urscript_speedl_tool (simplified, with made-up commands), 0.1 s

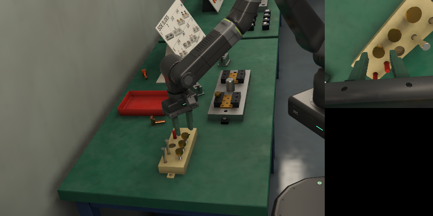R -42 745 1113, 0 100 0, -87 0 -50, 38. Base. Camera 830, -8 51 86, 99 15 0

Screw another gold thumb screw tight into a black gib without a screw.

speedl(in_tool([-0.001, -0.006, 0.048, 0.00, 0.00, 0.00]), a=5)
rq_move(166)
set_base([0.000, 0.000, 0.00])
